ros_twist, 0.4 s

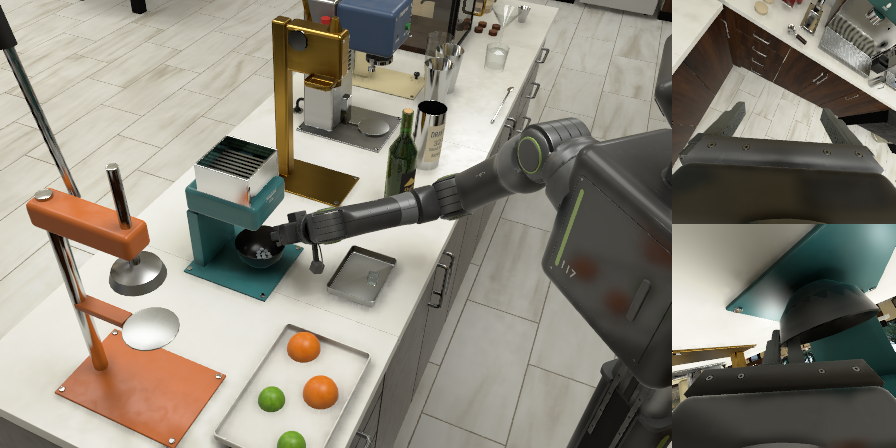R 468 -630 963, 35 -70 -62, 94 25 24, 9. L 459 627 1475, 47 48 -75, 86 -45 25, 110. Camera 770 475 1972, -29 -71 -65, -94 35 3

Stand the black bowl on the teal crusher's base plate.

right_twist: {linear: {x: 0.031, y: -0.017, z: -0.025}, angular: {x: 0.00, y: 0.00, z: 0.00}}
right_gripper: {position: 0.000}
left_twist: {linear: {x: 0.000, y: -0.002, z: 0.001}, angular: {x: 0.00, y: 0.00, z: 0.00}}
left_gripper: {position: 0.110}
